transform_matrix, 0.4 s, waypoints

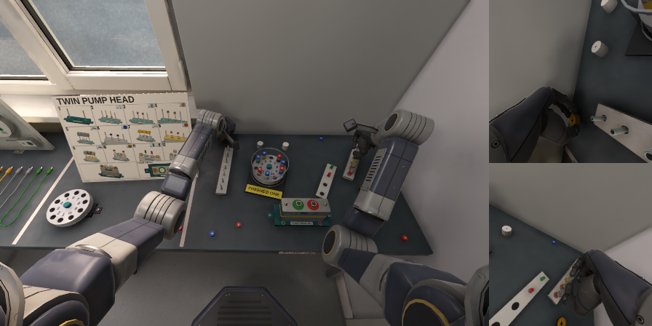R 550 -363 128, -1 1 -100, 97 -24 -2, 5, tips 17 32 107, 18 62 108, 6 43 74, -9 40 66, -21 39 59. L 721 91 28, 26 33 -91, -78 62 0, 19, tips 15 -28 124, 24 -62 126, 6 -63 125, -10 -40 61, -21 -39 55. Base. Head 0 52. Camera 110 -1 635, 61 0 -79, 0 -100 0
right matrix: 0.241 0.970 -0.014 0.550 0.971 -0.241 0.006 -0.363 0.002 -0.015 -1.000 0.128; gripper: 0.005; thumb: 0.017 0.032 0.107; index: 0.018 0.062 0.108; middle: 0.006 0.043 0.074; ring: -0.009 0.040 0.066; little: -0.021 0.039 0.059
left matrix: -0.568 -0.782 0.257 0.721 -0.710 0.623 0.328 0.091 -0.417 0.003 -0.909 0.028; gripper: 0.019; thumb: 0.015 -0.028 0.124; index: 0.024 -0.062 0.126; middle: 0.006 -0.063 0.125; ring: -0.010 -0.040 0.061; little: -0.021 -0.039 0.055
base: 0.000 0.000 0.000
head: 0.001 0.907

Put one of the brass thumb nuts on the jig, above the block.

right matrix: 0.241 0.970 -0.012 0.550 0.971 -0.241 0.006 -0.363 0.003 -0.013 -1.000 0.128; thumb: 0.017 0.033 0.106; little: -0.021 0.039 0.060
left matrix: -0.495 -0.840 0.223 0.700 -0.763 0.543 0.351 0.066 -0.416 0.003 -0.909 0.080; gripper: 0.004; thumb: 0.016 -0.037 0.122; index: 0.023 -0.058 0.125; middle: 0.006 -0.057 0.123; ring: -0.009 -0.041 0.057; little: -0.021 -0.040 0.052
